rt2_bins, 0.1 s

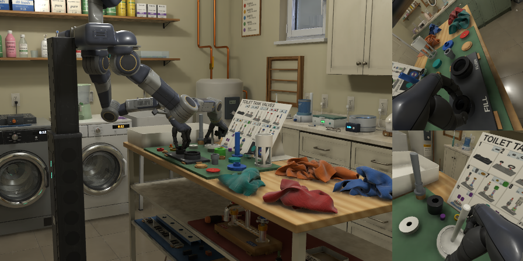R 633 61 82, -14 38 -91, 94 33 0, 67, tips 15 -10 124, 15 103 124, 6 43 74, -10 40 66, -22 39 59. L 440 44 62, 0 0 -100, -33 94 0, 32, tips 16 -23 124, 23 -70 125, 7 -71 125, -10 -42 56, -22 -42 51. Base. Camera -468 -1840 451, 46 87 -15, 88 -47 0

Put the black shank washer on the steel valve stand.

0 128 128 118 128 128 128 87 128 132 129 128 124 129 128 128 128 128 128 128 128 128 128 128 128 128 128 128 128 209 127 131 129 128 126 129 128 128 128 128 128 128 128 128 128 128 128 128
